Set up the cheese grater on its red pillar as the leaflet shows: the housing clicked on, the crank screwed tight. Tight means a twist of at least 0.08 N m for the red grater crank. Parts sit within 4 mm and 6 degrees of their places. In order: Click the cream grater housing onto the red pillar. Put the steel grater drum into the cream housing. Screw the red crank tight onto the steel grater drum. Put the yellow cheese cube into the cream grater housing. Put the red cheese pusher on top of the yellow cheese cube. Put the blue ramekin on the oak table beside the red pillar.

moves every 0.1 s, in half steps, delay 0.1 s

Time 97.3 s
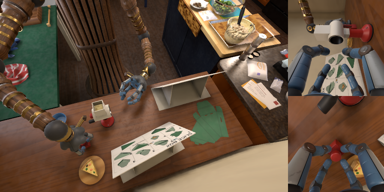C562 R420713281500600500537500407036t500473679i528500680m500529679r472500679e339621345 L481692344446500416440570538057t500538679i538500679m500462679r462500679e507709506

Rt500513500i486500499m500487500r512500500
Rt500501500i498500499m500494500r505500500
Rt500503497i494500496m500494496r505500496
Rt500507494i489500493m500490492r510500493
R499498502i488501493m500490493
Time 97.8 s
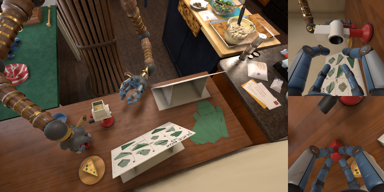C562 R420713281500600500537500407027t500478679i523500679m500524679r477500679e339621345 L481692344446500416440570538057t500538679i538500679m500462679r462500679e507709506

R499490502t500506496i491501495m500492495r508501495
R499480502t500506497m500491496r508500496
R499466502i491500496r509500496
R499454502
R499450502i490500495m500490495
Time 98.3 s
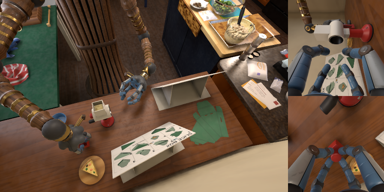C562 R420708281500600500537500407026t500478679i523500679m500524679r477500679e338619344 L481692344446500416440570538057t500538679i538500679m500462679r462500679e507709506

R499456502r509500495e505478497
R499474502t500507497i489500495m500489495r511500495e507486498
Rt500508496i488500494m500488494r512500494e509498498
hold
hold
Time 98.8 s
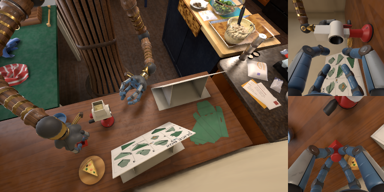C562 R420701281500600500537500407026t500478679i522500679m500524679r477500679e337615344 L481692344446500416440570538057t500538679i538500679m500462679r462500679e507708506

R505476510
R511450520
R517426526e503462497
R520414531e505454497
R522406531e507452496
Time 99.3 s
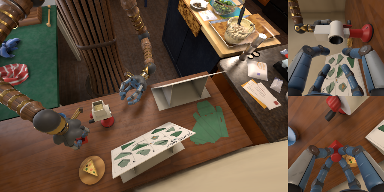C562 R423687286500600499537500407026t500478679i522500679m500524679r477500679e336607344 L481692344446500416440571538057t500538679i538500679m500462679r462500679e507708506

R524404532e511452499
R523406534502502501500e513456500
R523404534e519454499
R522404531e518450501
R523406536e520454502
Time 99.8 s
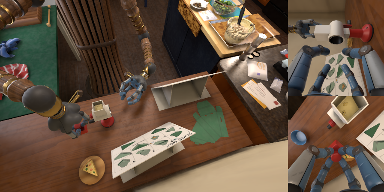C562 R429664294500600500536500407026t500478679i522500679m500524679r477500679e337595344 L481692344446500416440570538057t500538679i538500679m500462679r462500679e507708506

R529408542502500501500e524454503
R536418548e530458503
R543432558502502501500e533468501
R551448569e535474502
R553466574502502501500e537482500
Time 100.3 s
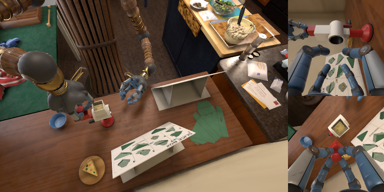C562 R440641309500600500535500406026t500478679i522500679m500524679r477500679e343581345 L481692344446500416440570538057t500538679i538500679m500462679r462500679e507709506

R552480571e535490500
R535510550e526506497
R516534525e512522495
R502530509e506520495
hold
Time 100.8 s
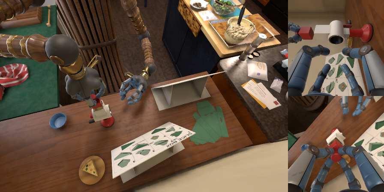C562 R449644320499600501534501406026t500478679i522500679m500524679r477500679e348582345 L481692344446500416440570538057t500538679i538500679m500462679r462500679e507709506

hold
hold
hold
hold
hold
R496500501
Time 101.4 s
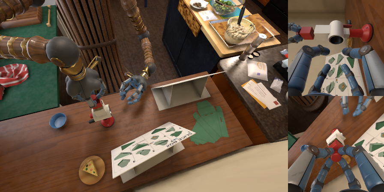C562 R449644320499600501534501406026t500478679i522500679m500524679r477500679e348582345 L481692344446500416440570538057t500538679i538500679m500462679r462500679e507708506

hold
R498498501
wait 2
R493504504496500491500
R488508505492500483500
R486512506491500481500
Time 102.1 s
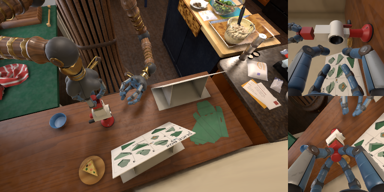C562 R449644320502600500534499406026t500478679i522500679m500524679r477500679e346583345 L482692344446500416440570538057t500538679i538500679m500462679r462500679e507708506

R488512507492498485500
R493512504496498491500
R499510504
R497506503
R493500504
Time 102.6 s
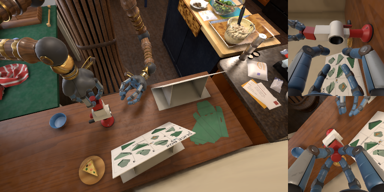C562 R447648321513599495534491407026t500478679i522500679m500524679r477500679e336588345 L481692344446500416440571538057t500538679i538500679m500462679r462500679e507708506

R492498506
R494498505501500502500i488501495m500487494r512501494
R499500502503500505500
R502502499504500507500
R504502499504500509500
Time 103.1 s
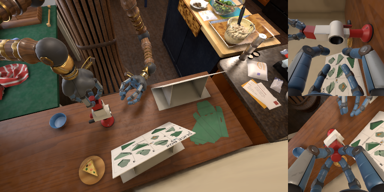C562 R446649321511599496534493406026t500478679i522500679m500524679r477500679e337588345 L481692345446500416440571538057t500538679i538500679m500462679r462500679e507708506

R506502500504500509500
R504502499502500507500
R504504499502500507500e528496498
R506506500504500507500e534494497
R507506498504500507500
